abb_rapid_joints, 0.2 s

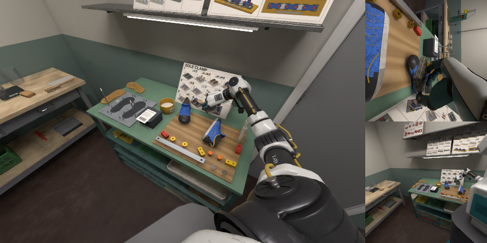R joints 28 51 73 86 -75 -104, 543 -504 150, 59 -13 -80, 21 98 0, 34, tips 17 21 124, 25 80 126, 6 59 121, -10 43 56, -22 42 51. Torso joints 415. Base. Head -30 45. Camera 65 -47 670, 61 -35 -71, -50 -87 0
MoveAbsJ [28.1,51.4,73.3,85.5,-74.6,-103.7], vmax, fine, tool0;
g_MoveTo 33.7;
Set_thumb [17.1,21.0,124.3];
Set_index [25.3,80.3,126.0];
Set_middle [6.0,59.2,121.1];
Set_ring [-10.0,43.2,56.1];
Set_little [-21.9,41.8,51.2];
Set_torso [414.7];
Set_base [0.0,0.0,0.0];
Set_head [-30.0,44.9];

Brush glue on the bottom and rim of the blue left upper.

MoveAbsJ [26.3,51.4,75.7,84.7,-70.7,-96.5], vmax, fine, tool0;
g_MoveTo 19.1;
Set_thumb [20.4,47.1,116.4];
Set_index [21.9,54.5,120.1];
Set_middle [6.1,59.2,121.2];
Set_ring [-10.1,43.4,56.0];
Set_little [-21.3,41.0,51.9];
Set_base [-0.1,-0.1,0.0];
Set_head [-29.9,44.9];
